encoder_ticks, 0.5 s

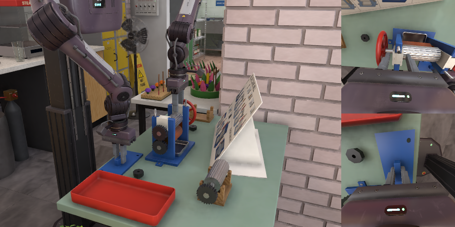R joints 62 36 -124 98 -41 -29 51, 295 -166 23, 0 0 -100, -100 -9 0, 15. L joints 90 19 -125 100 -55 -6 -5, 403 77 165, 0 0 -100, 9 -100 0, 44. Torso joints 926. Base. Camera 908 -932 552, -44 83 -35, 88 47 0
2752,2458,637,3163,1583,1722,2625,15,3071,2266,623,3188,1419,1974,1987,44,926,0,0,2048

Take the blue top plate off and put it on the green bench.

2751,2457,638,3160,1583,1724,2625,43,3071,2268,622,3186,1420,1976,1983,4,926,0,0,2048
